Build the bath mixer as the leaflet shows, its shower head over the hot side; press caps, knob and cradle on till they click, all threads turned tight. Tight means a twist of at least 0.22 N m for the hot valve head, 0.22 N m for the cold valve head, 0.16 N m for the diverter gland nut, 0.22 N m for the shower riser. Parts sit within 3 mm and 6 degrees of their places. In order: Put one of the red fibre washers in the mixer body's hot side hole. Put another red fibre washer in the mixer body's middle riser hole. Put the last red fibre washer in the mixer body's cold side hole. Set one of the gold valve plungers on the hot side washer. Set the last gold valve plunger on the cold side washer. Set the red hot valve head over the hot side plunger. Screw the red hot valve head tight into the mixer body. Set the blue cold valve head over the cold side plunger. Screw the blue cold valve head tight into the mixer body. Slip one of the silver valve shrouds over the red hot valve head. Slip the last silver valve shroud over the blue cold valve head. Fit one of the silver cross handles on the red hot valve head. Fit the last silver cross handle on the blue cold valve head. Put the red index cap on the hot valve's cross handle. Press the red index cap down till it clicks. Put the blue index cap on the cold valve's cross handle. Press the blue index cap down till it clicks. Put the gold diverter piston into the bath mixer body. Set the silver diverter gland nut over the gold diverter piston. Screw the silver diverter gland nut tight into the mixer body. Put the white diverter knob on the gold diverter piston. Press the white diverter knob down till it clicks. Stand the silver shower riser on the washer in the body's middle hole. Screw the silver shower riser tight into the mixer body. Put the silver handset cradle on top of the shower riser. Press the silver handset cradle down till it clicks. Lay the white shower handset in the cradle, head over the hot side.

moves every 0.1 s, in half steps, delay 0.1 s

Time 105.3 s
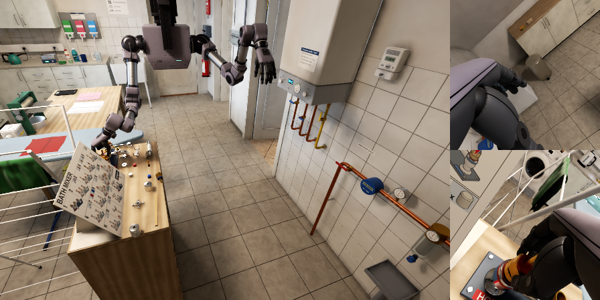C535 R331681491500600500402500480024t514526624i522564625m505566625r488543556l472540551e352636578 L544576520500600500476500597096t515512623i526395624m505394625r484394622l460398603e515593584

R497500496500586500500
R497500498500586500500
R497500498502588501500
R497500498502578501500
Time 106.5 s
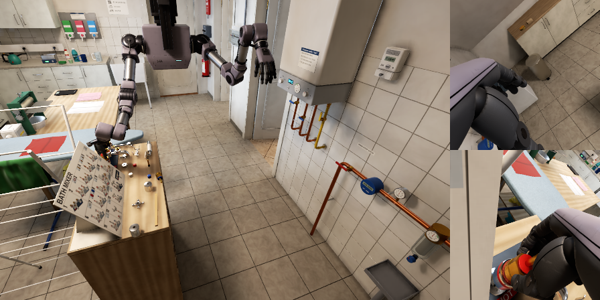C535 R331681491500600500425500566026t514526624i522566625m505567625r488543556l472540551e356619554 L544576520500600500476500597096t515512623i526395624m505394625r484394622l460398603e515593584

Rt500499500
Rt500499500i500501500m500501500
Ri500501500m500501500
Rt501498500i500503500m500503500
Rt501493500i501508500m500507500r500499503l500499502
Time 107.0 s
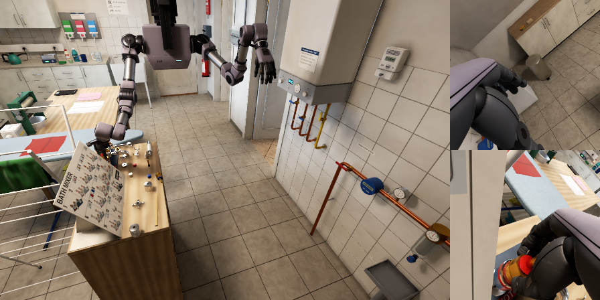C535 R330681491500600500425500566029t513524624i522567625m505569625r488543556l472540551e356619554 L544576520500600500476500597096t515512623i526395624m505394625r484394622l460398603e515593584

Rt502492500i501508500m500507500r500498506l500499504
Rt501495500m500504500r500497507l500499504
Rt501499500r500498506l500499505
Rr500499504l500499504
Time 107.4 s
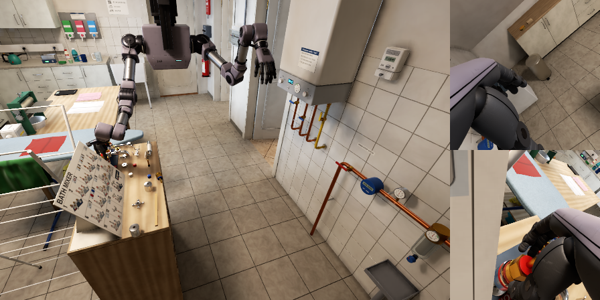C535 R330681491500600500425500566044t515517624i523575625m505576625r489541562l473539555e356619554 L544576520500600500476500597096t515512623i526395624m505394625r484394622l460398603e515593584

Rr500500503l500499503
Rl500499502
R500500500500496500500
R500500500500470500500
R503500499500442500500
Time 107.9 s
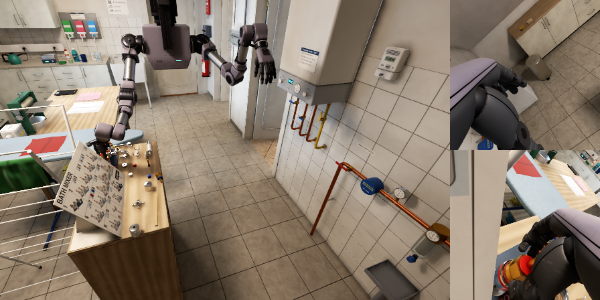C535 R330681490500600500423501563043t515518624i523575625m505576625r489540566l473538559e356621556 L544576520500600500476500597096t515512623i526395624m505394625r484394622l460398603e515593584

R503502502500422500500
R503502499499410502500
R502502501499404502500
R502500501500400500500
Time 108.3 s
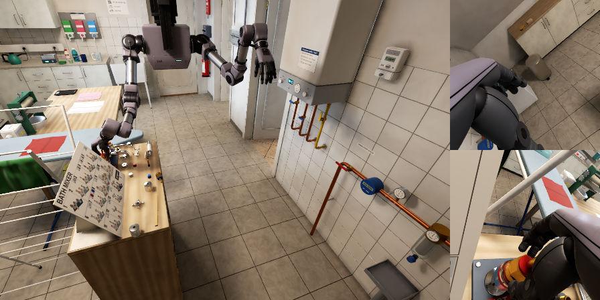C535 R331681490500600500402500519043t515518624i523575625m505576625r489540566l473538559e355630568 L544576520500600500476500597096t515512623i526395624m505394625r484394622l460398603e515593584

R500500500498404499500
R500500500498402499500
R502502501500404500500
R502500501500404500500
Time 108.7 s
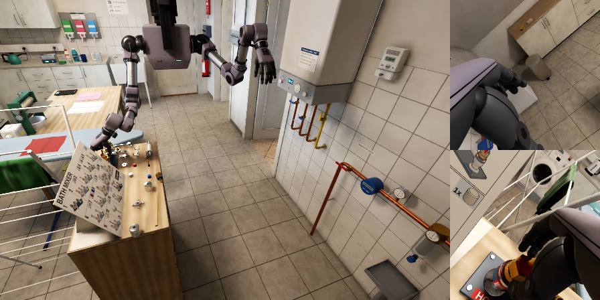C535 R331681491500600500418500443043t515518624i523575625m505576625r489540566l473538559e345639588 L544576520500600500476500597096t515512623i526395624m505394625r484394622l460398603e515593584

R502500501498402499500
R501500503499402497500
R501500503499402497500
R500500500499402497500
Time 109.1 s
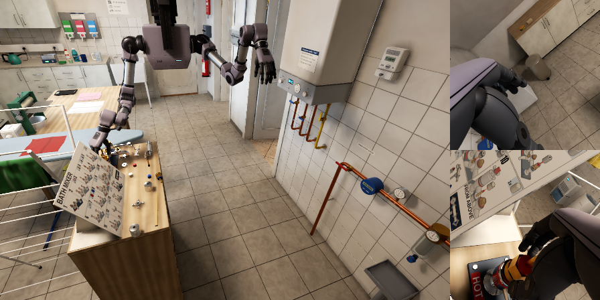C535 R331681491499600500466500406043t515518624i523575625m505576625r489540566l473538559e333639596 L544576520500600500476500597096t515512623i526395624m505394625r484394622l460398603e515593584

R499500502501402498500
R497500501501404498500
R497498501500416496500
R498498499500434496500
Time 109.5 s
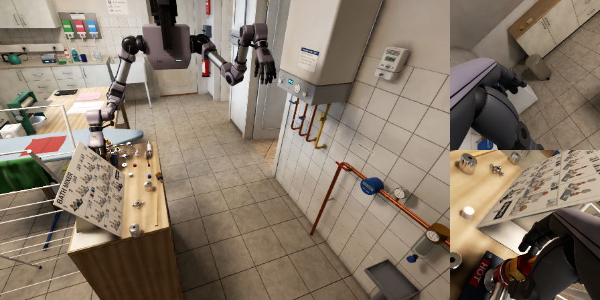C535 R331681492498600500535500406043t515518624i523575625m505576625r489540566l473538559e316633595 L544576520500600500476500597096t515512623i526395624m505394625r484394622l460398603e515593584

R500498500501460498500
R500500500
hold
hold
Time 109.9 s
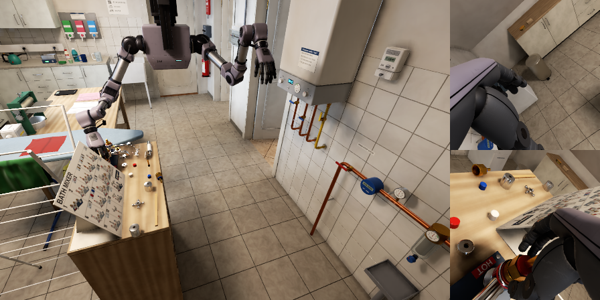C535 R331681492499600499563500423043t515518624i523575625m505576625r489540566l473538559e311629590 L544576520500600500476500597096t515512623i526395624m505394625r484394622l460398603e515593584

hold
hold
Rt500503500i500498500m500496500
Rt500505500i500496500m500495500
Rm500495500
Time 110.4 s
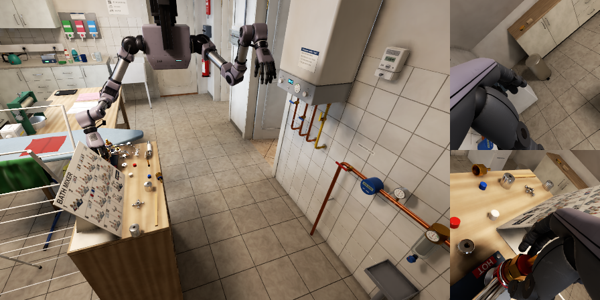C535 R331681492500600499563500422038t515520624i523574625m505573625r489540566l473538559e311629590 L544576520500600500476500597096t515512623i526395624m505394625r484394622l460398603e515593584

Rt500504500i500496500m500495500
Rt500503500i500497500m500495500
Rt500503500i500497500m500495500
Rt500503500i500497500m500495500
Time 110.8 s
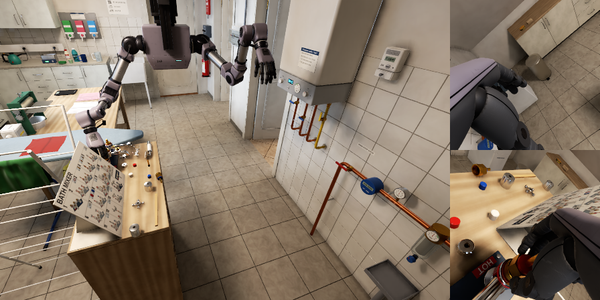C535 R331681492500600500563500422030t515523624i522569625m505567625r489540566l473538559e311629590 L544576520500600500476500597096t515512623i526395624m505394625r484394622l460398603e515593584

Rt500498501i500497501m500499500
Rt500498500i500497500
Ri500496500
Ri499494500
Rt500501500i500501500
Rt501508499i500498499m500496499r500500499
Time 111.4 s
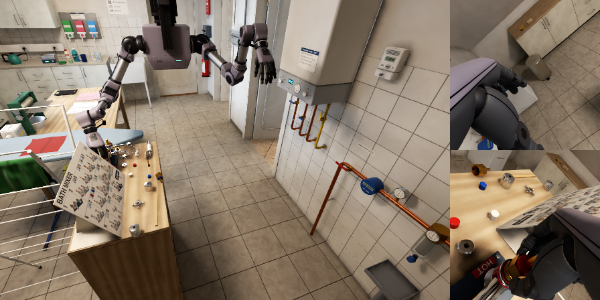C535 R331681491500600499563500422029t515522624i522565626m505567626r489540566l473538559e311629590 L544576520500600500476500597096t515512623i526395624m505394625r484394622l460398603e515593584

Rt501514498i500495498m500493498r500500497l500500497
Rt501510498i500496499m500495498
Rt501510498i500495499m500494498r500500497
R500500500500514500500t501511498r500500497l500500498
R501500498500540500500t501512497i499493498m500493497l500500498
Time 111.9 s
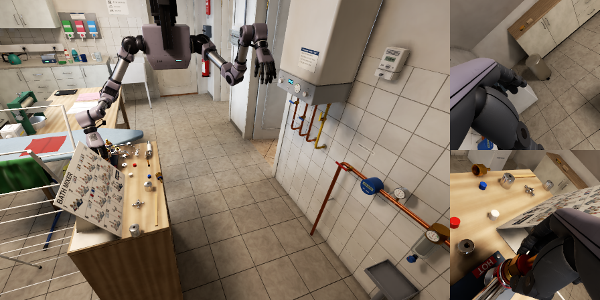C535 R331681492500600500562500422026t515525624i522565625m505566625r489540563l473538556e311629591 L544576520500600500476500597096t515512623i526395624m505394625r484394622l460398603e515593584

R501500498500562500500r500500497l500500498
R501500498500578500500r500501497l500501498
R501500498500584500500t501514497m500492498l500501498
R501500498500586500500t501516496i499492498m500492497r500501497l500501498
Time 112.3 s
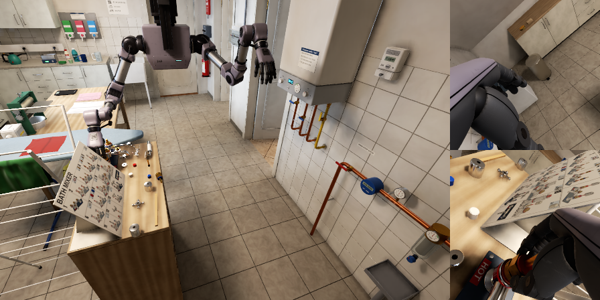C535 R331681491500600500527500404025t515525624i522565625m505565625r489541559l473538554e317633595 L544576520500600500476500597096t515512623i526395624m505394625r484394622l460398603e515593584

R499500497499586502500t502517496m500491497r500501498l500501498
R499500497499588502500r500501498
R499500497499588502500r500501499l500501499
R497500496502586501500r500501499l500501499
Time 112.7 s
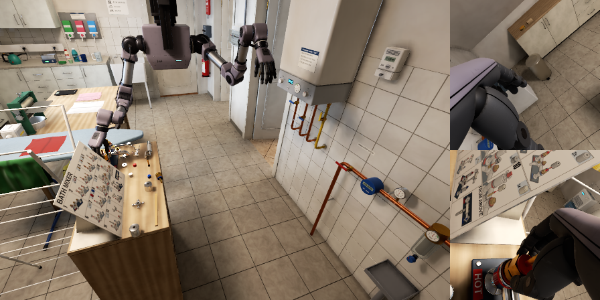C535 R331681491501600499459500409025t514525624i522564625m505565625r488542556l472539552e336640595 L544576520500600500476500597096t515512623i526395624m505394625r484394622l460398603e515593584

R497500496502588501500
R497500496502586501500
R499500497501586503500
R497500498502588501500
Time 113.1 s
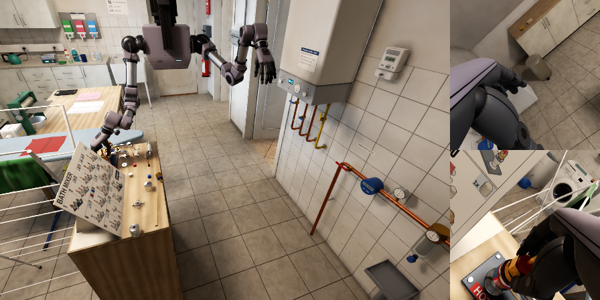C535 R331681491501600499413500451025t514524624i522563625m505564625r488543556l472540551e349638584 L544576520500600500476500597096t515512623i526395624m505394625r484394622l460398603e515593584

R497500498500586500500
R497500498502588501500t504518495m500492497
R497500501502586501500
R497500501502588501500
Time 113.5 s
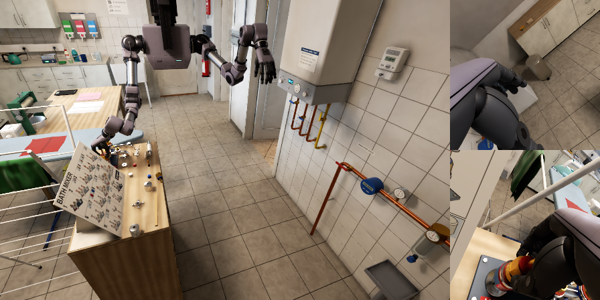C535 R330681490500600499400500503023t514525624i522562625m505564625r488543556l472540551e354633572 L544576520500600500476500597096t515512623i526395624m505394625r484394622l460398603e515593584

R499500502500580500500
R499500502501570498500t501513497i500496499m500492497
R499500502501548498500t501514497i500495499m500491497
R500500500501524498500t501510498i500497499m500493498
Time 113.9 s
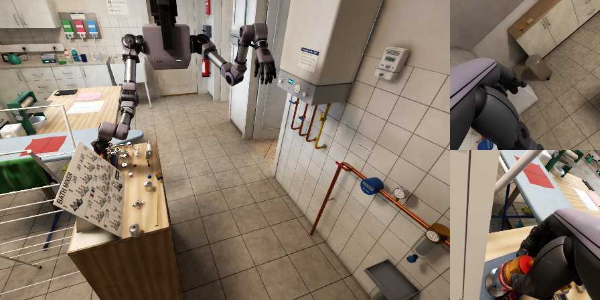C535 R330681491500600499418500557022t516526624i522563625m505565625r488543556l472540551e356622557 L544576520500600500476500597096t515512623i526395624m505394625r484394622l460398603e515593584

R500500500500506500500
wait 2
Rt500505499i500498500m500496499
Rt499500500i500499500m500499500
Rt500499500i500501500m500501500
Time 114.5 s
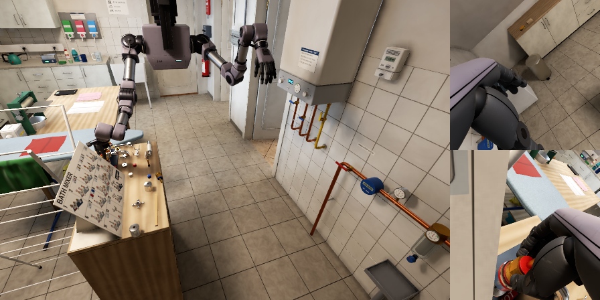C535 R330681491500600500425500566025t515525624i522563625m505566626r488543556l472540551e356619554 L544576520500600500476500597096t515512623i526395624m505394625r484394622l460398603e515593584

hold
Rt500499500i500501500m500501500
Ri500502500m500501500
Rt500495500i501506500m500505500
Rt500492500i501511500m500510499r500498505l500499504
Rt500493500m500508499r500497506l501497505
Rt500497500r500498508l501498506
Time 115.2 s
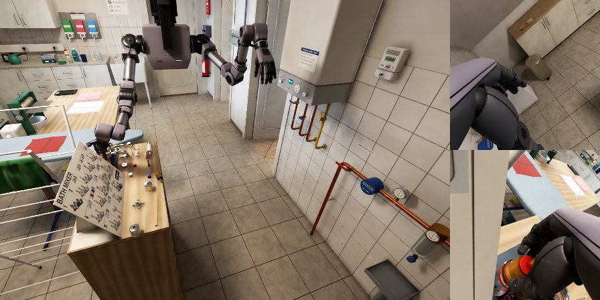C535 R330681491500600500425500566039t515519624i523572625m505573625r488542558l472539553e356619554 L544576520500600500476500597096t515512623i526395624m505394625r484394622l460398603e515593584

Rm500501500r500499506l500499505
Rt500501500
Rr500500502l500500502
Rr500500501
R500500500500484500500
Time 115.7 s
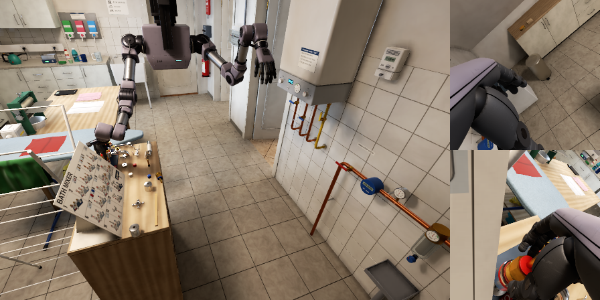C535 R330681491500600500425500566043t515518624i523576625m505576625r489540565l473538559e356619554 L544576520500600500476500597096t515512623i526395624m505394625r484394622l460398603e515593584

R500500500500456500500
R502502501500432500500
R503502499500414500500
R503500499500406500500
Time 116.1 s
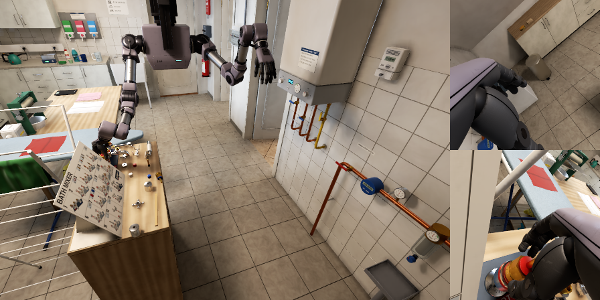C535 R330681491500600500409500542043t515518624i523576625m505576625r489540566l473538559e356625561 L544576520500600500476500597096t515512623i526395624m505394625r484394622l460398603e515593584

R502500501500404500500
R502500501499402502500
R502502501497402501500
R502502501498404499500
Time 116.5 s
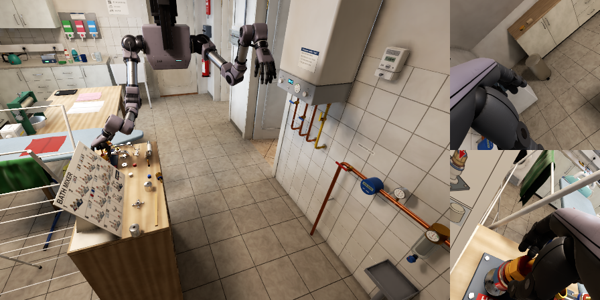C535 R331681491500600500406500466043t515518624i523576625m505576625r489540566l473538559e349638583 L544576520500600500476500597096t515512623i526395624m505394625r484394622l460398603e515593584

R502500501500402500500
R500500500500402500500
R500500500499402497500
R499500502499404497500
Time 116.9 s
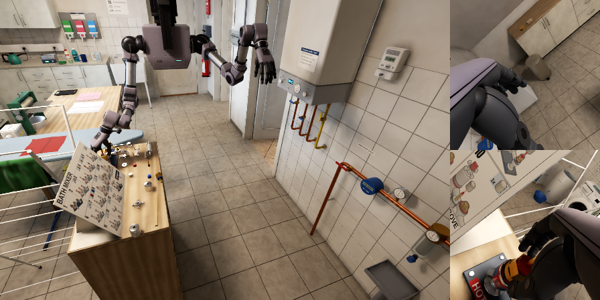C535 R331682491499600500444500417043t515518624i523576625m505576625r489540566l473538559e340640593 L544576520500600500476500597096t515512623i526395624m505394625r484394622l460398603e515593584

R501500503499404497500
R501500503501402498500
R499500502501404498500
R498498499499410497500
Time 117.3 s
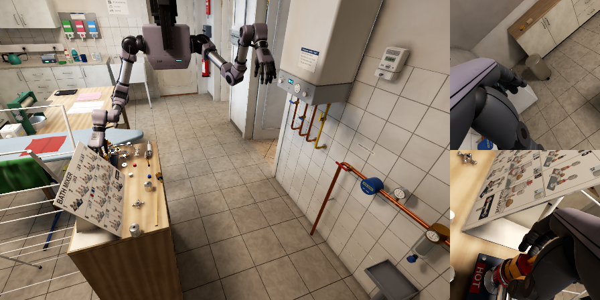C535 R331682492498600500519500402043t515518624i523576625m505576625r489540566l473538559e318634596 L544576520500600500476500597096t515512623i526395624m505394625r484394622l460398603e515593584

R498498499500424496500
R500498500502448497500
R500500500502474497500
hold
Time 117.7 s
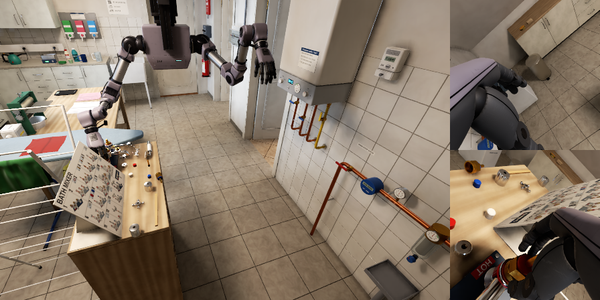C535 R331681491499600499561500420043t515518624i523576625m505576625r489540566l473538559e312629591 L544576520500600500476500597096t515512623i526395624m505394625r484394622l460398603e515593584

hold
R498500499500502500500
hold
hold
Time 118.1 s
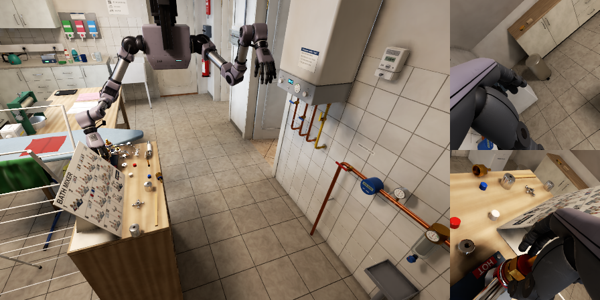C535 R331682491500600499563500422043t515518624i523576625m505576625r489540566l473538559e311629590 L544576520500600500476500597096t515512623i526395624m505394625r484394622l460398603e515593584

Rt500504500i500497500m500497500
Rt500505500i500496500m500495500
Rt500505500i500496500
Rt500504500i500496500m500495500
Rt500504500i500496500m500495500
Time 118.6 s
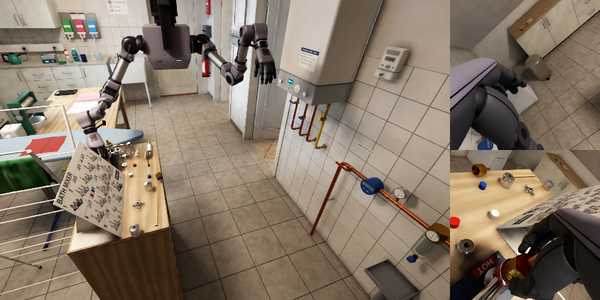C535 R331682492500600500563500422034t515522624i523572625m505571625r489540566l473538559e311629590 L544576520500600500476500597096t515512623i526395624m505394625r484394622l460398603e515593584

Rt500504500i500496500
Rt500504500i500496500m500495500
Rt500499500i500496500m500495500
Rt500499500i500501500m500498500
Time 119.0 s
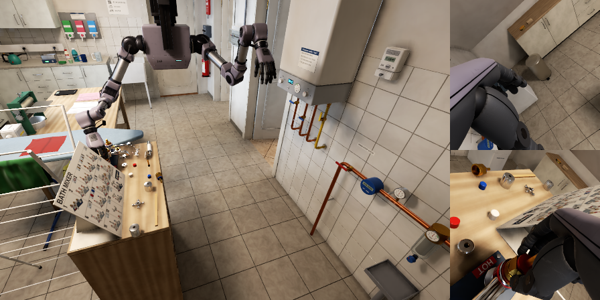C535 R331682491500600499563499422027t515524625i522567625m505566626r489540566l473538559e311629590 L544576520500600500476500597096t515512623i526395624m505394625r484394622l460398603e515593584

Rt500507498i500498499m500498499
R499500502t501515497i500495499m500496498r500500497l500500498
Rt501514497m500495498
R500498500500514500500t501512498i500494499m500494498r500500497l500500497
R501500498500540500500m500493497r500500497
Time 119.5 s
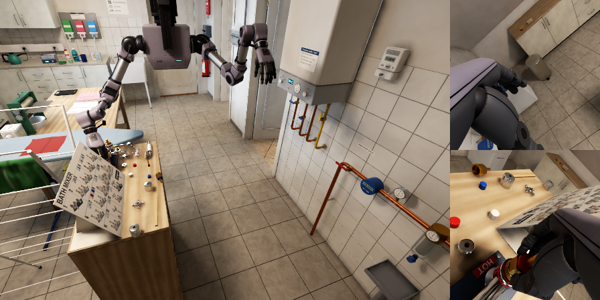C535 R331682492500600500562500422025t515527624i522567625m505566625r489540563l473538557e311629591 L544576520500600500476500597096t515512623i526395624m505394625r484394622l460398603e515593584

R501500498500562500500t501511497l500500498
R501500498500576500500t501512497r500500497l500500498
R499500497500586500500t501513496i499493498r500501497l500500498
R500500496499588502500t502515496m500492497l500501498
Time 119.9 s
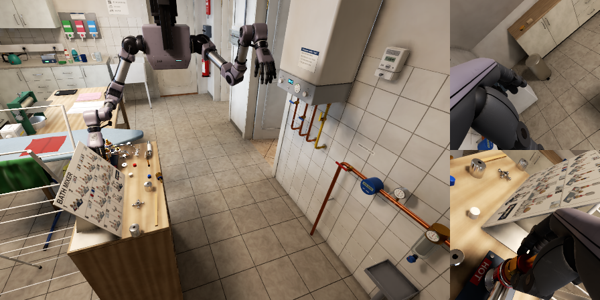C535 R331682491500600500528500404024t515527624i522567625m505566625r489540561l473538555e317633595 L544576520500600500476500597096t515512623i526395624m505394625r484394622l460398603e515593584

R500500496499588502500t502517495i499492498r500501497l500501498
R499500497499586502500r500501498l500501498
R497500496500586500500l500501498
R497500496502586501500
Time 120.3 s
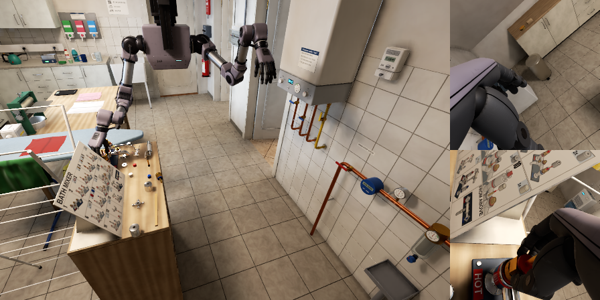C535 R331682491501600499466500406024t515527624i522566625m505565625r488541557l473539553e333639596 L544576520500600500476500597096t515512623i526395624m505394625r484394622l460398603e515593584

R497500496501588503500r500501499l500501499
R497500496501588503500
R497500496502588501500
R497500496502588501500
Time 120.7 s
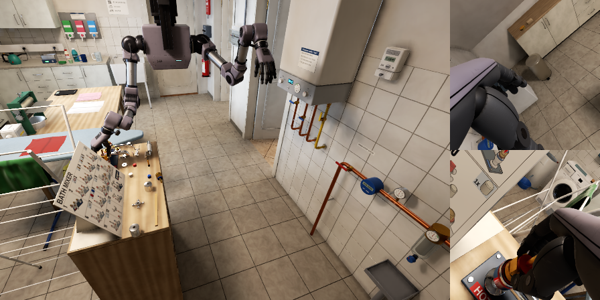C535 R331682491500600499413500451024t514527624i522566625m505565625r488543556l472540551e349638584 L544576520500600500476500597096t515512623i526395624m505394625r484394622l460398603e515593584

R495500497502586501500
R495500497502588501500
R497500498502586501500
R497498498500586500500
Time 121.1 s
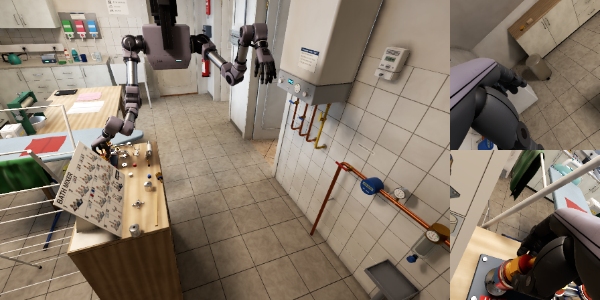C535 R331682491500600499401500512024t513527624i522565625m505565625r488543556l472540551e355630568 L544576520500600500476500597096t515512623i526395624m505394625r484394622l460398603e515593584

R496498500500580500500
R496498500503570499500
R496498500503550499500t505517495
hold
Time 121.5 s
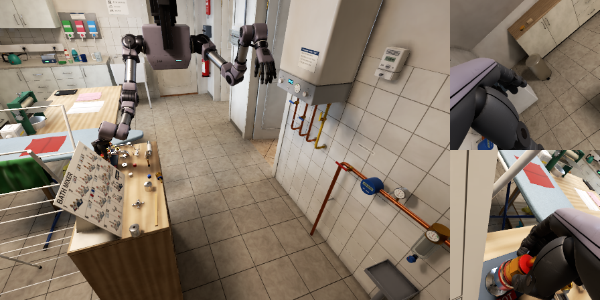C535 R330682491500600500421500561023t513527624i522565625m505565625r488543556l472540551e356620555 L544576520500600500476500597096t515512623i526395624m505394625r484394622l460398603e515593584

hold
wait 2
Rt502509498i500497499m500496499
Rt499500500i500499500m500499500
Rt500499500i500501500m500501500
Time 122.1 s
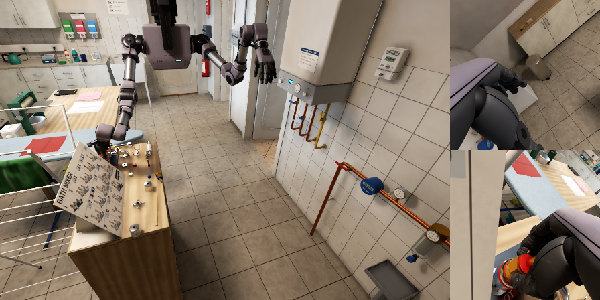C535 R330682491500600500424500565024t515527624i522566625m505565625r488543556l472540551e356619554 L544576520500600500476500597096t515512623i526395624m505394625r484394622l460398603e515593584

hold
Rt501500500i500502500m500501500
Rt501500500i500502500m500501500
R500500500500502500500t500496500i500505500m500505500
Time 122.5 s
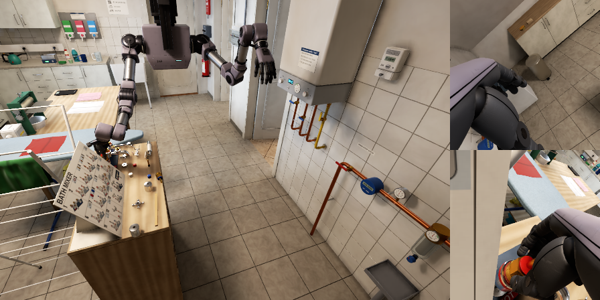C535 R330682491500600500424500565028t515524624i522567625m505567625r488543556l472540551e356619554 L544576520500600500476500597096t515512623i526395624m505394625r484394622l460398603e515593584

Rt500492500i501508500m500508500r500498505l500499504
Rr500499505l501498505
Rt500496500m500505500r500500506l501498506
Rr500499506l500499504
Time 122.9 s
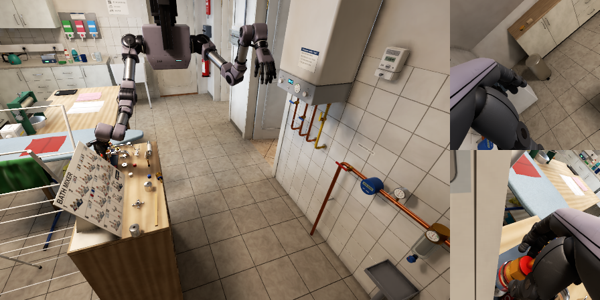C535 R330682491500600500425500566043t515517624i523575625m505575625r488542561l473538556e356619554 L544576520500600500476500597096t515512623i526395624m505394625r484394622l460398603e515593584

Rl500500503
Rl500500502
Rr500500501
R500502500500484500500r500500501
